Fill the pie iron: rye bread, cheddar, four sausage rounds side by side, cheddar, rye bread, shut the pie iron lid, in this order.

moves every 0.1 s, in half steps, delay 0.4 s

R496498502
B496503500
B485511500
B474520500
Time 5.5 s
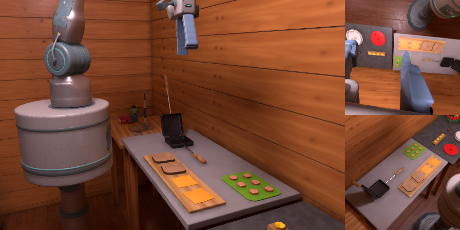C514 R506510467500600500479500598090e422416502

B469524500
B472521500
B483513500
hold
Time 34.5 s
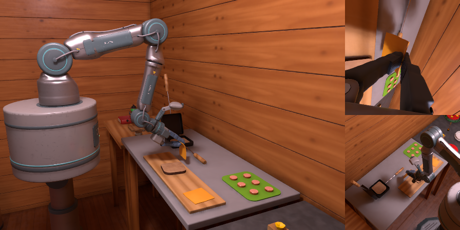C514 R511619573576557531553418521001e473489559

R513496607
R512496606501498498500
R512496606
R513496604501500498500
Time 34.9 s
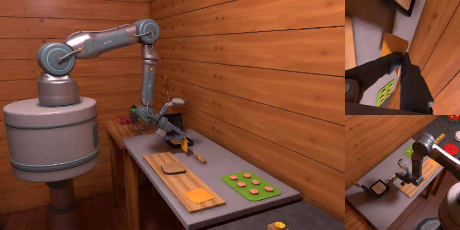C514 R515619597576557531553418521001e463488576

R514498603
R511498599
R510500582
R506506558
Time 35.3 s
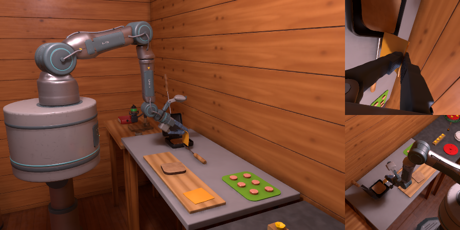C514 R518619621576557531552418521001e454490588

R496518526494498506500
R486528500488498511500
R476530490485500517500
R467528484486500519500
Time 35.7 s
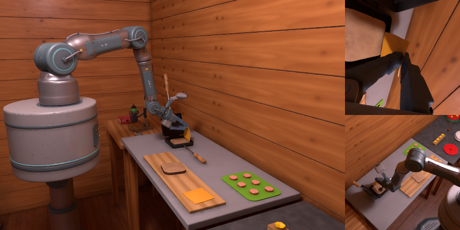C514 R520620639576557531552417521001e449495594

R465524485487500520500
R466526483489502521500
R470526484492502521500
R473524486493502522500
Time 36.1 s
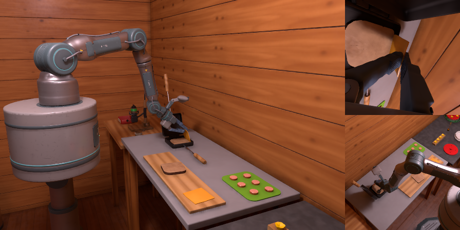C514 R516627639569568525561427529001e448495595

R475520487495502523500
R477516488496500521500
R479514489499500521500
R482510491500500519500
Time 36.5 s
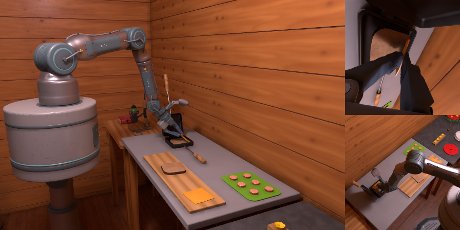C514 R510633636558579519572439533001e448495595

R490504494500500512500
hold
hold
hold
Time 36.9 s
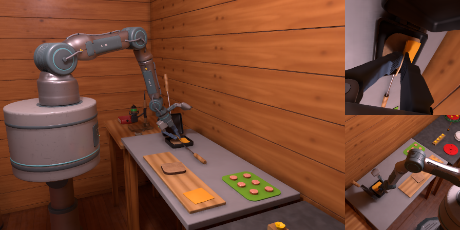C514 R506637635545587518581452534001e449494593

hold
R499496494
R499496490
hold
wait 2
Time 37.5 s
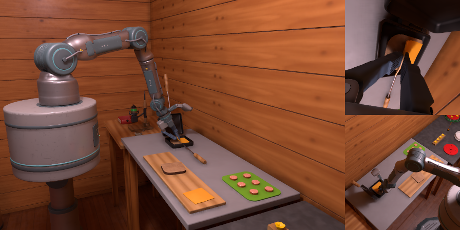C514 R505637634543588518582453534001e450494593

R498498496500500500527
hold
hold
hold
